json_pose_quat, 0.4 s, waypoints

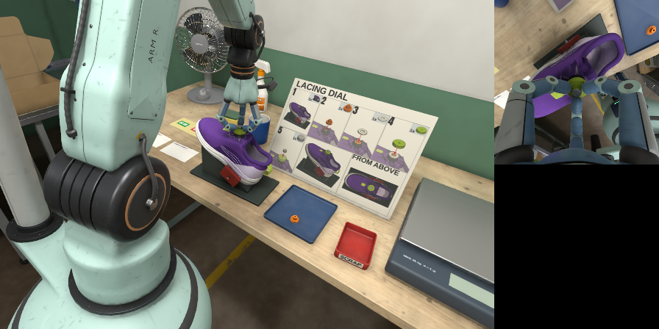R 409 100 186, 0 0 -100, -86 -51 0, 20, tips 0 -18 133, 15 9 132, -16 9 132. Base. Camera -149 -314 572, 67 45 -59, 60 -80 6
{"arm": {"position": [0.409, 0.100, 0.186], "rotation": [0.001, 0.868, -0.497, 0.000], "gripper": 0.020, "thumb": [0.000, -0.018, 0.133], "index": [0.015, 0.009, 0.132], "middle": [-0.016, 0.009, 0.132]}, "base": [0.000, 0.000, 0.000]}

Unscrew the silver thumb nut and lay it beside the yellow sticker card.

{"arm": {"gripper": 0.007, "thumb": [0.000, -0.011, 0.133], "index": [0.009, 0.005, 0.132], "middle": [-0.009, 0.005, 0.133]}}
